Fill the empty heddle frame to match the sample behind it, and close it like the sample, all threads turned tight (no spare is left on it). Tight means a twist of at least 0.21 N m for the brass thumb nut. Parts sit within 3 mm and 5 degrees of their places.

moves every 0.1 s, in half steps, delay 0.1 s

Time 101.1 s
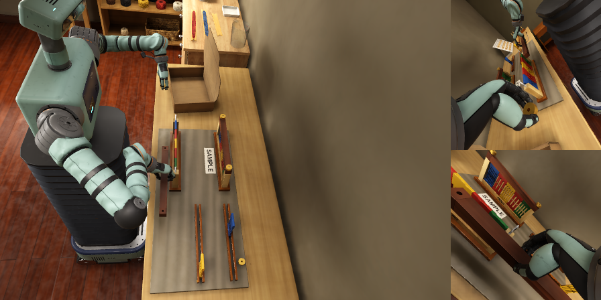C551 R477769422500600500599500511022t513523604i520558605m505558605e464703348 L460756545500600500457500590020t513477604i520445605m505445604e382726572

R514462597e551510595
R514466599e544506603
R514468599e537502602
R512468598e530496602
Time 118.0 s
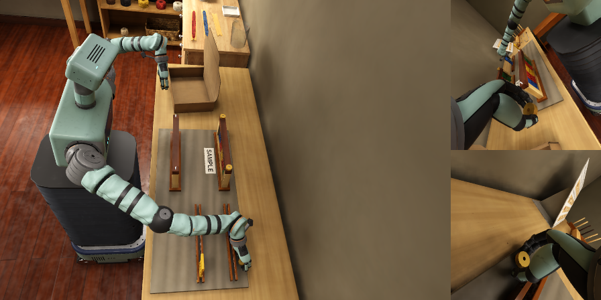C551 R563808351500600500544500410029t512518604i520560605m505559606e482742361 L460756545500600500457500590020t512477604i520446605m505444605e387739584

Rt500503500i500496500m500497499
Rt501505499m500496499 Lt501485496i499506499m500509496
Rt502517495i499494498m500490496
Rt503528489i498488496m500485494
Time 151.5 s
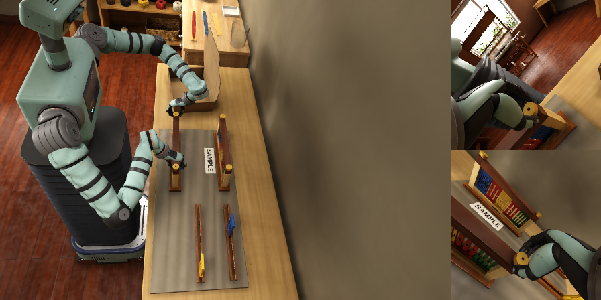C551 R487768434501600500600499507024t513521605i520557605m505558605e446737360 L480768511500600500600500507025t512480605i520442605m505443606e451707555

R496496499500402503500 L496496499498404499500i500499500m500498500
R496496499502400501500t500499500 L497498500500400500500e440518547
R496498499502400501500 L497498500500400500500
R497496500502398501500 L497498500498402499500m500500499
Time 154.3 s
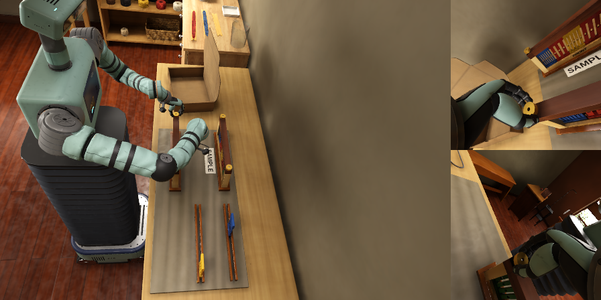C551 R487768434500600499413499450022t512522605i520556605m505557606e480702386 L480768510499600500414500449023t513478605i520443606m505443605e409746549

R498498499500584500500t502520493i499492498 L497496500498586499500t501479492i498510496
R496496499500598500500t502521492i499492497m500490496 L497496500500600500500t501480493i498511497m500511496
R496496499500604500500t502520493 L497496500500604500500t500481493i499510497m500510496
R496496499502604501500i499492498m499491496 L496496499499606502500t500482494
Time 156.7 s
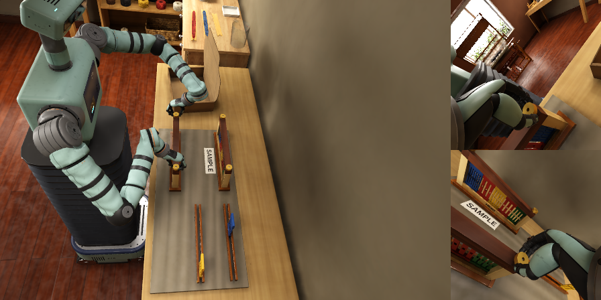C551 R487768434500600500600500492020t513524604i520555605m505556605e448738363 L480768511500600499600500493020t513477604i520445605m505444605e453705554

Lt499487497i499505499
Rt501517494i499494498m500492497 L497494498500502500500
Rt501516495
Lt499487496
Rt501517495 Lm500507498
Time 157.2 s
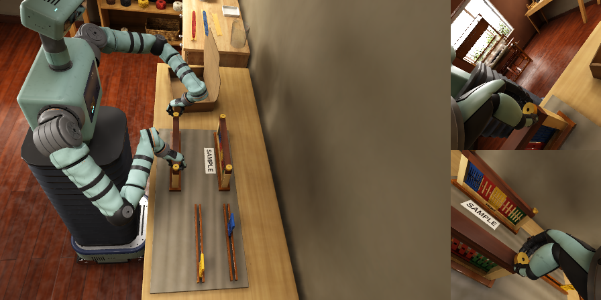C551 R487768434500600500600500492020t513524604i520555605m505556605e448738363 L480768511500600499600500492020t513477605i520446605m505444605e453705554

Lt499486496
Rt500509498i500497500m500496499 L497496498500498500500t499493498i500503499m500504499
R498496499500498500500t500500499i500500501m500499500 Lt500500501i500501500m500500499
R498496499500488500500t500499500i500501500m500501500 L497496498500488500500t500501500i500499500m500499500
R498496499500474500500t500499500i500502500m500502500 L497496498500474500500t500501500i500498500m500498500
R498498499502452501500t500499500i500502499m500502500 L497496498500452500500t500502499i500497500m500498500
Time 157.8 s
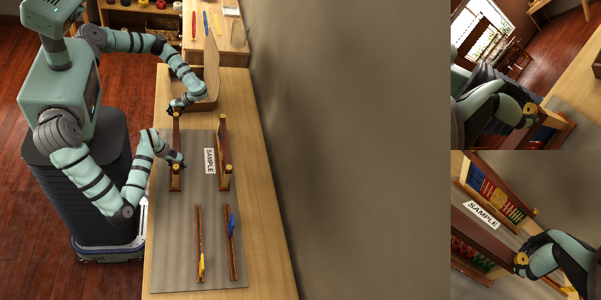C551 R487768434500600500600500496022t513522604i520556605m505557605e449737362 L480768511500600499600500497022t513479605i521445605m505443605e453705554

R497500498502424501500t500499500 L497496500500424500500i500497500m500497500
R497498498500406500500i500500499 L497498500500408500500t500502500m500499500
R496496499500402500500 L497498500500404500500t500501500
R496498499500400503500 L497498500500402500500t500501500m500501500
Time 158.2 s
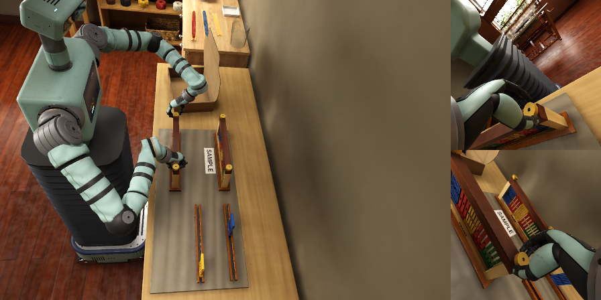C551 R487769434501600500588500547026t513520605i520558604m505559605e453723349 L480768510500600500588500548028t513481604i521442605m505440605e446706561

R496498499500400503500i500500501 L496498502500402500500i499499500
R498496499503400502500t500499500 L496498502498402499500
R500496497503402502500 L497498500498402499500t500499500
R501494498502404501500 L498498499498402499500
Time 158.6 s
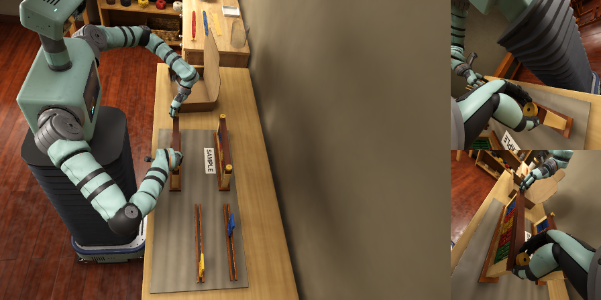C551 R487769434500600499530501595026t513520605i520558605m505559605e461705344 L479768510500600501531499595029t513482605i520441605m505441605e432707572

R500494500502402501500 L498496499498400499500m500499500
R497494500502400501500i500501500 L496496499500400500500
R497496500502400501500 L495498496500402500500e456508514
R500496500500400503500i500502500 L495498496500404497500
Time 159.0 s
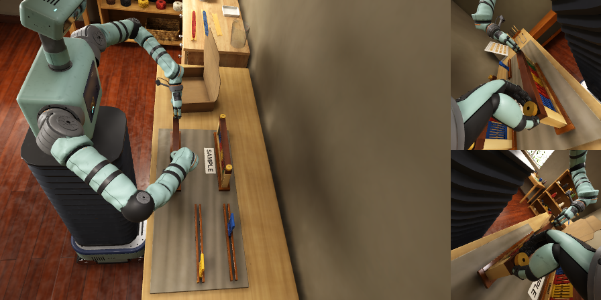C551 R487768433501600500458500591027t513519605i520558605m505559605e468701352 L479768511499600501456499590028t513481605i520440605m505440605e420703579

R500496500499400502500i500501500 L497498498500404497500
R497498500500400500500 L501496498500400497500
R497498500500402500500 L501496498501400498500m500501500
R498498499498402499500 L500496500501400498500
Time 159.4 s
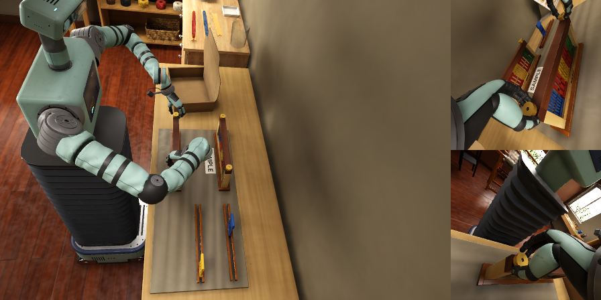C551 R487768434500600501407499536028t513519605i520559605m505559605e476702368 L479768510499600500407499536028t513481605i520440605m505440605e412715576

R498498499498400499500m501500500 L498496499501400498500
R498498499498408499500 L498496499503408500500
R498498499498424499500t499500500 L498496499506424499500
R498498499498448499500 L497498498504448501500
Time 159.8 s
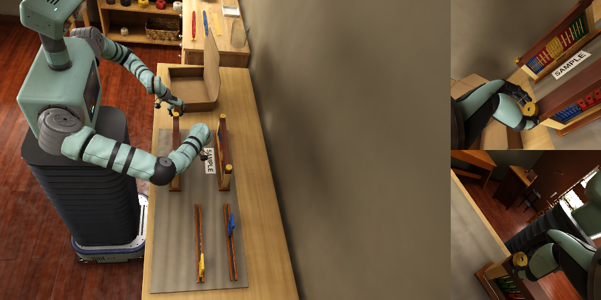C551 R487768434499600501407500464028t513519605i520559605m506559605e480701383 L480768510500600498407499464028t513481605i520440605m505441605e412736561

R498496499498476499500 L495498496503476500500
hold
hold
hold
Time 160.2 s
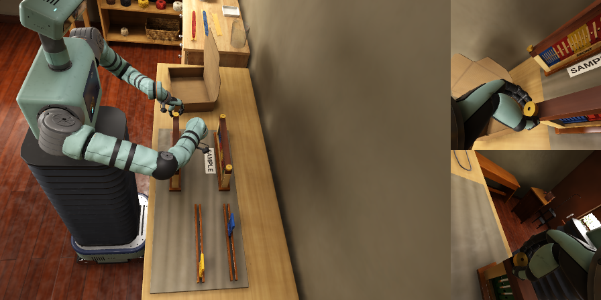C551 R487768434500600500418500443028t512519605i520559605m506559605e480700387 L479768510500600500418500442028t513481605i520440605m505441605e412744550

hold
hold
L501498498
hold
hold
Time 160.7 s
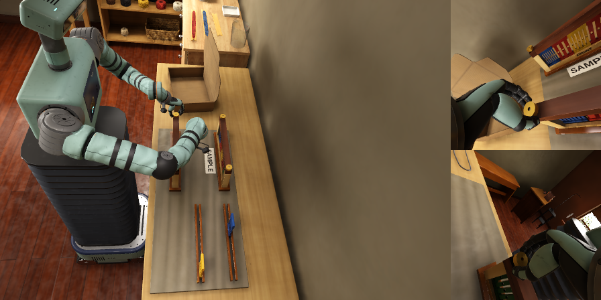C551 R487768434500600500418500443028t512519605i520559605m506559605e480700387 L480768510500600500418500443028t513481605i520440605m505441605e412744550

hold
R498498499500502500500t500505500i500495500m500495500 L498498499500502500500t500495500i500505500m500505500
R498498499500504500500 L498498499500504500500
R497498498500508500500t500505500 L497496500500508500500t500497500i500503500m500502500
R498498499500518500500t501511497i499496499m499496498 L497496500500518500500t500493498i500502499m500502499
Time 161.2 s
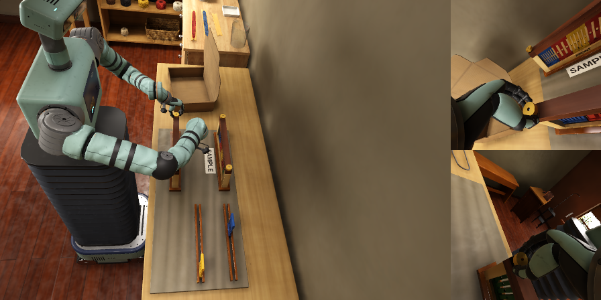C551 R488768434500600500417499444023t512521605i520557605m506557606e480700387 L480768510500600500417500444023t513479605i520444606m505444605e412744551

R498498499500542500500t503522492i498492497m499491495 L498496499500542500500t501484495i499506498m500506497
R497498500500564500500t503524491i498490496m499489495 L498498499500564500500t501479492i499509497m500509496
R496496499500584500500t503520493i499491497m500491496 L497498500500584500500t501480493
R495496496500598500500t503517495i499490498m500492498 L497496500500600500500t501479493i499510497m500510496
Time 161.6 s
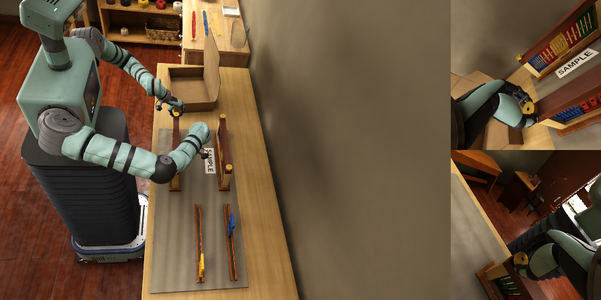C551 R487768434499600500404499472019t512524604i520556605m505555604e480701383 L480769510500600500404500471020t514477604i520445605m505444605e413734562

R497496498500602500500t503515495i499491498m500493498e478504424 L496496499499606502500t500478492i499510497m499511496
R497496498500604500500t504517495m500492498 L496496499499606502500m499510496
R497498498501606498500i498491497 L497498500497606500500t500479493
R497498498501606498500 L499496502497604500500t501480494i498509498m500510497
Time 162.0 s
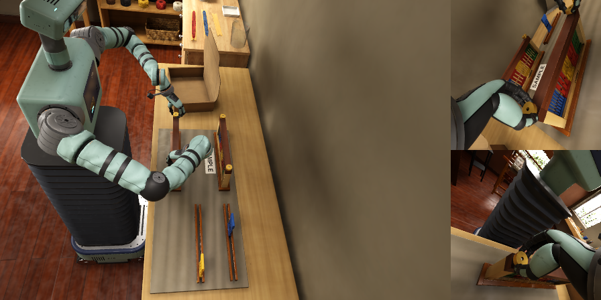C551 R487768434500600499412500547019t512523604i521556605m505555605e475702366 L479769510499600501412499547019t513476604i520445605m505444605e413712577

R497498498500604500500t503516496i498492498m499494498 L500496503500602500500
R498498499500604500500t503515496 L502496501500602500500t501482494i498508498m500509497
R498498499501600498500i499493498m500494498 L500496500497602500500t500485495m500508497
R496500499501596498500t503513496m500495498 L500496500497600500500t499488496i499507498m501507498
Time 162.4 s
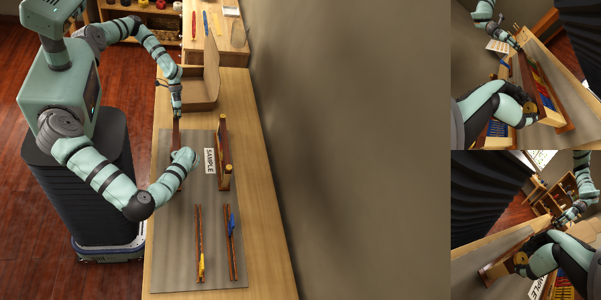C551 R487768434500600499473501596020t512523604i520556605m505555605e467701350 L479769511500600502472498596019t514475604i520444605m505444605e423701578

R493500499500596500500e461536472 L498496499499600502500t499489497
R494498501500600500500 L498496499500602500500i500506498
R497498500501606498500t504515496 L500496497500604500500m500507497
R499498502501608496500t504517495i499492498m500493498 L498496499502604501500
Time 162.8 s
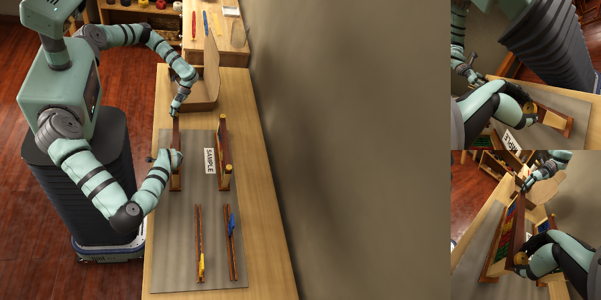C551 R487768434499600499537502593020t511523604i520556605m505555605e459707344 L479768511500600500538500593020t514476604i520444605m506443605e436704570

R499498502501606496500 L498496499503604500500
R499498502500604497500 L500496500503604500500
R499496502500592497500t505517495i498492498 L500496500502592501500t499486496
R499496502498574496500 L498496499500572500500
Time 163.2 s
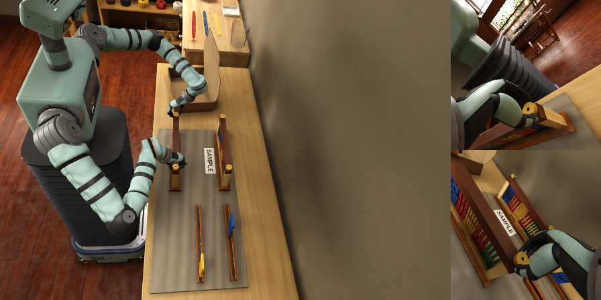C551 R487769434499600501596501528019t511523604i521555605m505554605e453726353 L480769511500600499596500528020t513477605i520445605m506444605e450704558

R498496503497544498500t504516496m500494498 L497496498500544500500
R496496502498516499500 L496496499
Rt504515496i499493498m500495498 L497496500501504498500
Rt504514496 L498496499
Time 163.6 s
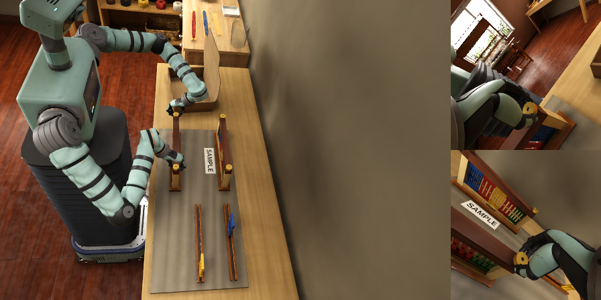C551 R487768434500600501600500492020t511523604i520556605m505555605e449737362 L480769511500600499600500493020t513477605i521445605m506444605e454703554

Rt503509498i499495499m500497499 Lt500488496
R499496502500498500500t501504499i500498499m500498499 L497496500500498500500t500495499i499502500m500503500
R499496502500496500500t500499500i499500500m500499500 L497496500500494500500t500501500i500499500m500499500
R497498500498484499500i500501500m500501500 L498496499500484500500t500501500
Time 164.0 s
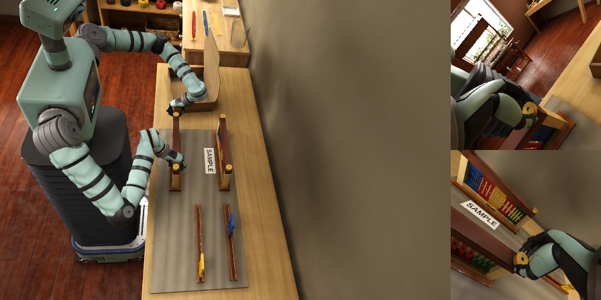C551 R487768434500600501600500493021t511522605i520556605m505555605e449737363 L480769511500600499600500493020t513477604i520445605m506444605e454703554

R497498500498470499500t500499500i500502500m500502500 L497496500500470500500t500502500i500498500m500498500
R497498500500444500500t500498500i500502500m500503500 L496498499500444500500t500502500i500498500m500498500
R497498500500416503500t500497500i500503500m500503500 L496498499500418500500t500502500i500498500
R497496500500404503500i500501500 L497496500500404500500
